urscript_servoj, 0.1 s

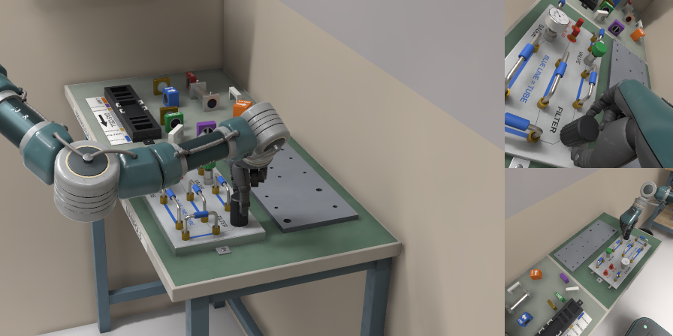R joints 49 57 -45 79 101 -80 -68, 541 -287 58, -1 0 -100, 18 98 0, 27, tips 15 18 125, 15 76 126, 6 43 74, -10 40 66, -21 39 59. Torso joints 690. Base. Camera 9 -1581 840, 35 82 -45, 92 -38 2
servoj([0.8603, 0.9897, -0.7886, 1.3807, 1.7686, -1.3956, -1.1872])
rq_move(183)
set_thumb([0.015, 0.018, 0.125])
set_index([0.015, 0.076, 0.126])
set_middle([0.006, 0.043, 0.074])
set_ring([-0.010, 0.040, 0.066])
set_little([-0.021, 0.039, 0.059])
set_torso([0.690])
set_base([0.000, 0.000, 0.0000])

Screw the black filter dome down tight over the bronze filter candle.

servoj([0.9895, 0.8488, -0.8462, 1.1676, 1.7646, -1.7152, -1.6177])
rq_move(199)
set_thumb([0.015, 0.023, 0.125])
set_index([0.015, 0.069, 0.126])
set_base([0.000, 0.000, 0.0003])
